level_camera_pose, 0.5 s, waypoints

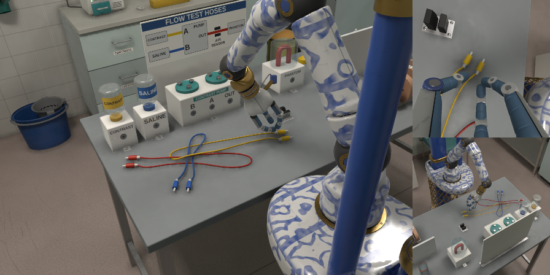R 169 652 988, 49 87 9, 19 0 -98, 18, tips 0 -34 147, 7 4 147, -7 4 147. Base. Camera 720, -4 57 82, 100 6 0
R542663497549587509519500402018t500500500i500500500m500500500 B500500500

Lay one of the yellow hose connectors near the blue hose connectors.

R550674497549587508518500402017
